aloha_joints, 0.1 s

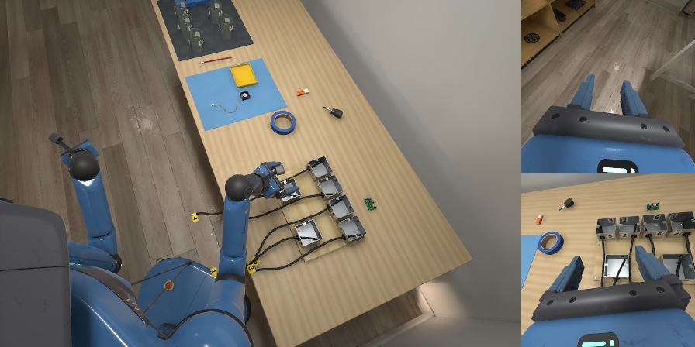R joints -20 15 124 -40 -98 -147, 573 -191 188, 66 -44 -60, -56 -83 -1, 94. L joints 29 -5 141 -29 -87 -156, 377 506 162, 35 74 -57, 91 -42 0, 48. Torso joints 586. Base. Camera 172 -225 1048, 40 12 -91, 41 -91 6
[0.513, -0.085, 2.463, -0.499, -1.521, -2.724, 0.51, -0.343, 0.258, 2.162, -0.705, -1.709, -2.569, 1.00, 0.586, 0.000, 0.000, 0.000]

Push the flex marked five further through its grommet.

[0.513, -0.084, 2.463, -0.499, -1.521, -2.724, 0.51, -0.349, 0.257, 2.166, -0.709, -1.713, -2.568, 1.00, 0.586, 0.000, 0.000, -0.001]
